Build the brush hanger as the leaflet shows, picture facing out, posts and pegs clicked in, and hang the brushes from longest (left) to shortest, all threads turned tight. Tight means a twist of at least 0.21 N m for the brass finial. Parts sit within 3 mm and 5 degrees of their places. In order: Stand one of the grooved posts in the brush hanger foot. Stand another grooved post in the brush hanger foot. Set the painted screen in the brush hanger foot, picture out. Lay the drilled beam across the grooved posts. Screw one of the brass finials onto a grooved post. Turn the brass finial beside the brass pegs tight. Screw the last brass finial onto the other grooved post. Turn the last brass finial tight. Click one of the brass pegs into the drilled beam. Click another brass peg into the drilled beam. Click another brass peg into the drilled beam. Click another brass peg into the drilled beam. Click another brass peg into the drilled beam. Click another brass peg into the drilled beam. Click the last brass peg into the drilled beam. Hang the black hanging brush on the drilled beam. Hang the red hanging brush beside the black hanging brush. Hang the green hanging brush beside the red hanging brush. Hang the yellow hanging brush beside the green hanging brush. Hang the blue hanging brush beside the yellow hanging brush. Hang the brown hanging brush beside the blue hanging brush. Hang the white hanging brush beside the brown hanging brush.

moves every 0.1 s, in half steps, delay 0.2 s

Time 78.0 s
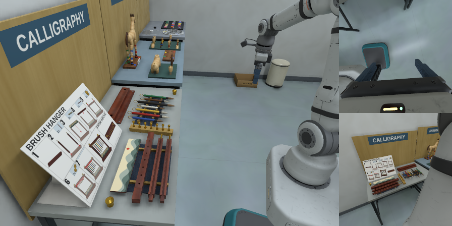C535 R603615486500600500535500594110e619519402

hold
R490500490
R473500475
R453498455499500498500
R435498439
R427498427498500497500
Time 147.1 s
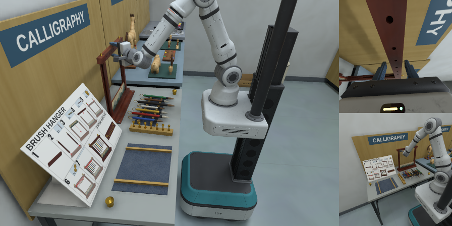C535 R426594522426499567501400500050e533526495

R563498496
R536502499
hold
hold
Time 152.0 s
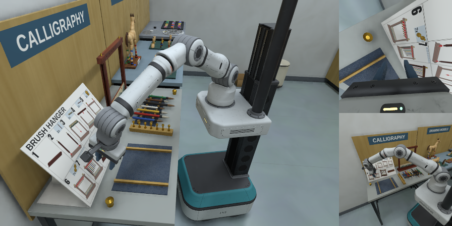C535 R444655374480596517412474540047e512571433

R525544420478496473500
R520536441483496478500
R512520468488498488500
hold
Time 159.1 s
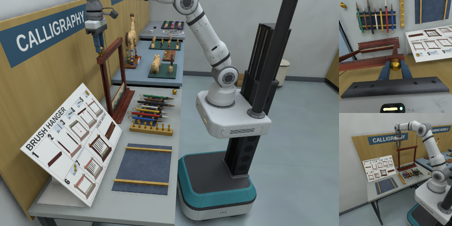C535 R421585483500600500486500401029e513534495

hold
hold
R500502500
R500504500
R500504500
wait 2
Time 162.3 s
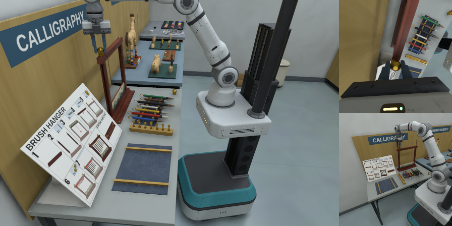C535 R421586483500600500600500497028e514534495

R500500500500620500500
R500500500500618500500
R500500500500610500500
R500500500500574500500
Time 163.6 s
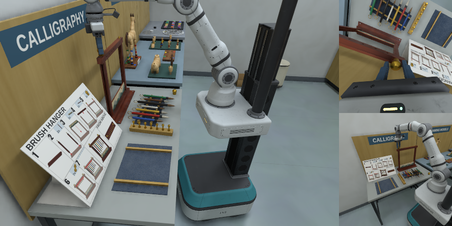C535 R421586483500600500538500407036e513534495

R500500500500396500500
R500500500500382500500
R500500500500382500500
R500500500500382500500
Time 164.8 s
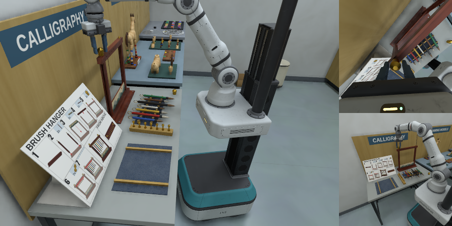C535 R421586483500600500557500582036e514534495

R500498500500380500500
R500500500500380500500
R502500500500382500500
R502500500500382502500
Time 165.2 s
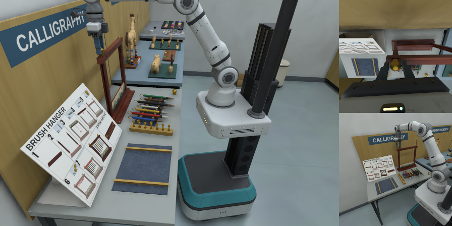C535 R421586483500600500469500595036e514534495

R500500500500380502500
R500498500500380500500
R500498500502382500500
R500500500500382500500
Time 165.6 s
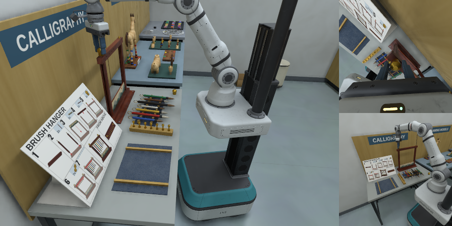C535 R421586483499600500414499551036e514534495

R500500500500380500500
R500500502500380500500
R500500502500382502500
R502498500500382502500
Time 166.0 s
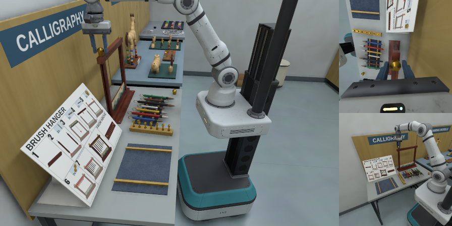C535 R421586483500600500404500472036e513534495

R502498500500380502500
R500500500500380500500
R500500500500406500500
R500500500500450500500
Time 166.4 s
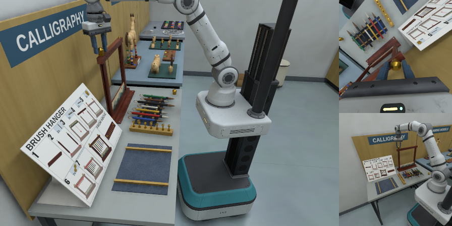C535 R422586483499600500465500406036e514533495

hold
hold
hold
R500500500500500500463
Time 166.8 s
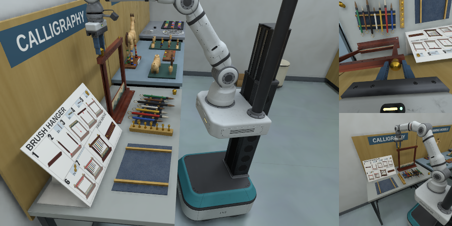C535 R421586483500600500486500401036e514534495

hold
hold
hold
R500498500
hold
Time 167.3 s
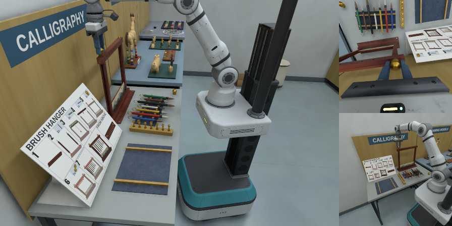C535 R421586483500600500486500401028e514534495

R500498500500524500500
R500498500500568500500
R500498500500604500500
R500498500500618500500
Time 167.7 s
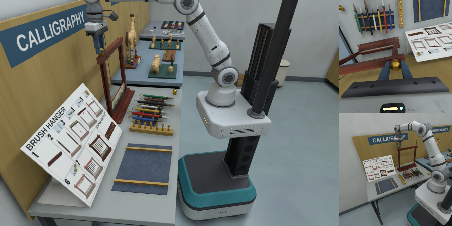C535 R421586483500600500458500409028e514534495

R500498500500618500500
R500498500500618500500
R500498500500620500500
R500498500500620500500
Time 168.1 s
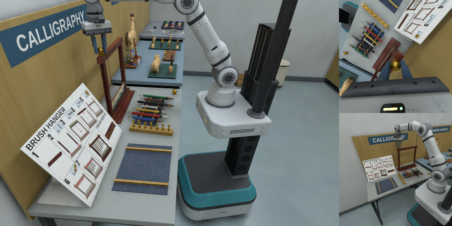C535 R421586483499600500409499458028e514533495

R500498500500620500500
R500498500498618500500
R500498500498620500500
R500498500498620500500
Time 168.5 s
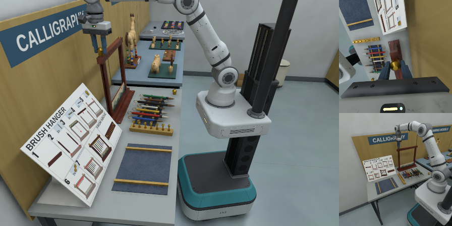C535 R421586483499600500408499539028e514533495

R500498500500620500500
R500498500498618500500
R500498500498618500500
R500498500498620500500
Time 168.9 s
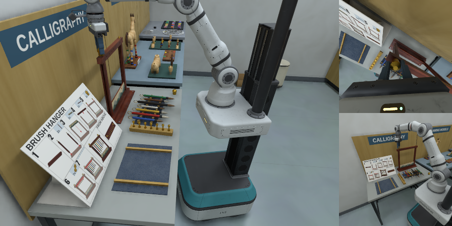C535 R421587483499600500466499594028e514533495

R500498500498620500500
R500498500498620500500
R500498500498618500500
R500498500498618500500
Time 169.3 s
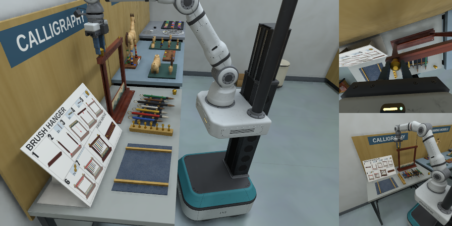C535 R421587483500600501555500584028e514534494

R500498500498620500500
R500498500498620500500
R500496500498620502500
R500496500498618502500
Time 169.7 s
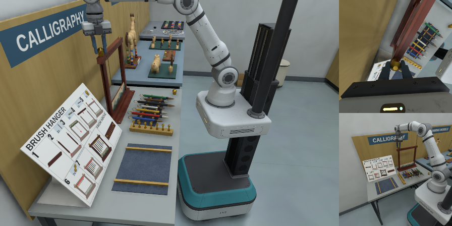C535 R421587483500600500596500527028e513534494

R500496500500618502500
R500496500500620502500
R500496500500620500500
R500496500500620500500
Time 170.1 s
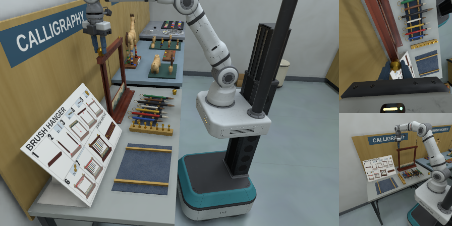C535 R421587483500600500579500439028e514534495

R500496500500594502500
R500496500500550502500
R500496500500516500500
hold
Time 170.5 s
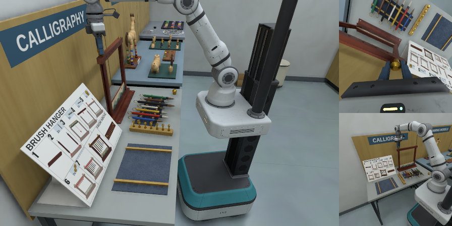C535 R421587483500600500538500408028e514534495

hold
R500496500500500500510
R500496500500500500508
hold
hold
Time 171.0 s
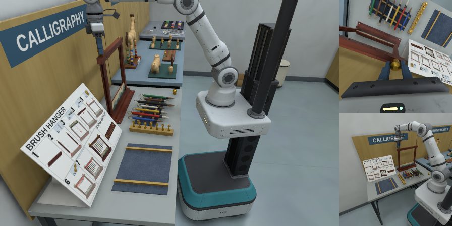C535 R421586483500600500537500407032e514534495

R500502500500492500500
R500502500500454500500
R502500502500412500500
R502500502500386500500
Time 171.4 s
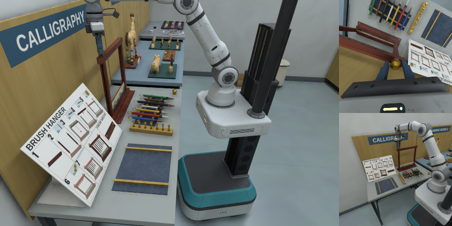C535 R421586483500600500547500412036e514534495

R500500500500380500500
R500500500500380502500
R500500500500382502500
R502498500500382500500
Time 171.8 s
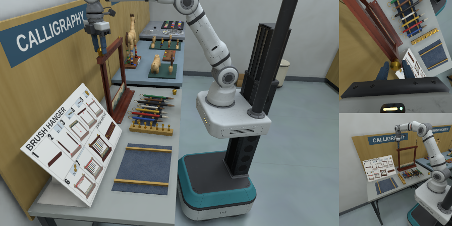C535 R421586483500600500593500463036e514534495

R500498500502380500500
R500500500502380500500
R500500500500382500500
R500498500500382500500
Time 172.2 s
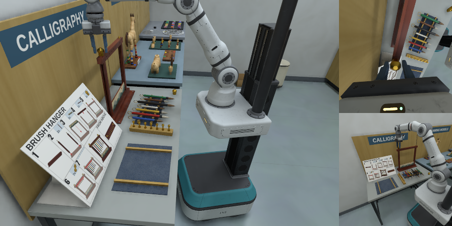C535 R421586483499600500590500543036e514534495

R500500500500380500500
R502500500500380500500
R502500500500382500500
R500498500500382500500
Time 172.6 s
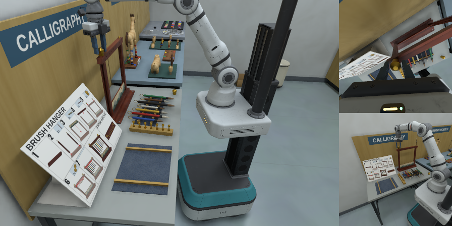C535 R421586483499600500520500598036e514534495

R500498500500380500500
R500500500500380500500
R500500502500382502500
R500500500500382502500
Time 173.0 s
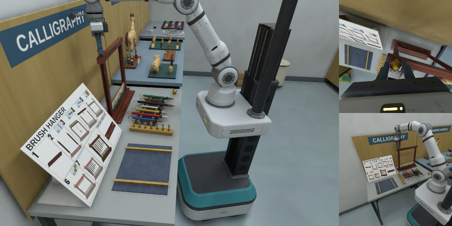C535 R421586483500600500442500581036e514534495

R500498500500380502500
R500500500502380500500
R500500500502382500500
R500500500500382500500
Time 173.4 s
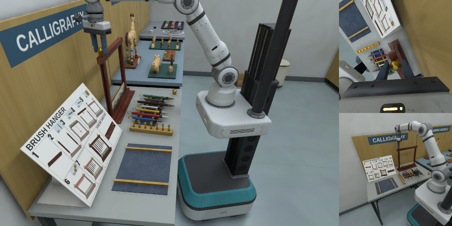C535 R421586483499600499403499523036e514534495

R502498500500380500500
R500500500500380500500
R500500500500382502500
R500500500500382502500
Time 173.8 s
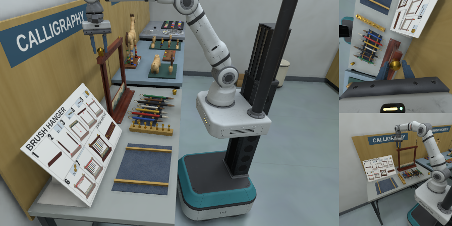C535 R421586483500600500423500436036e514534495

R502498502500388500500
R502498500500426500500
R500500500500468500500
R500500500
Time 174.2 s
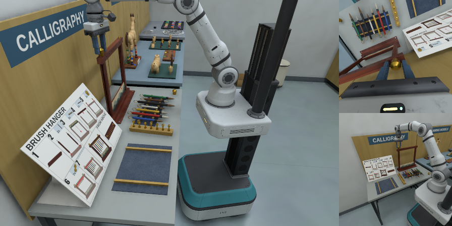C535 R421586483500600500484500401036e514534495

hold
hold
R500500500500502500463
hold
hold
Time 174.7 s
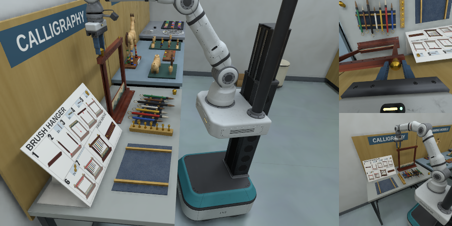C535 R421586483500600500487500401036e514534495

hold
hold
hold
R500500500500524500500
R500500500500568500500
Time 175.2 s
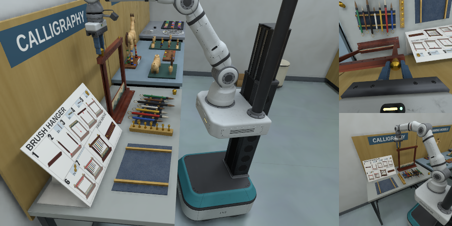C535 R421586483500600500486500401028e514534495

R500500500500604500500
R500500500500616500500
R500500500500618500500
R500498500500620500500
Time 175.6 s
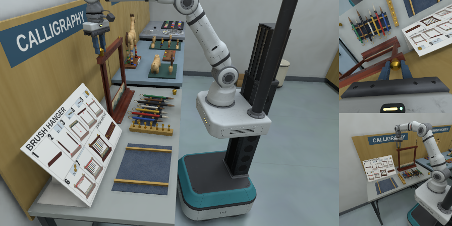C535 R421586483499600500433500426028e514534495

R500498500500620500500
R500498500498618500500
R500498500498618500500
R500498500498620500500
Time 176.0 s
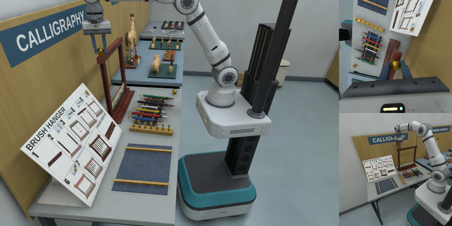C535 R421586483499600500400499499028e514534495

R500498500500620500500
R500498500500620500500
R500498500500620500500
R500498500500618500500
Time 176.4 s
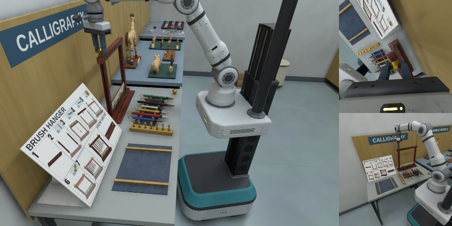C535 R421586483499600500424499565028e514533495

R500498500498618500500
R500498500498620500500
R500498500498620500500
R498498500498620500500
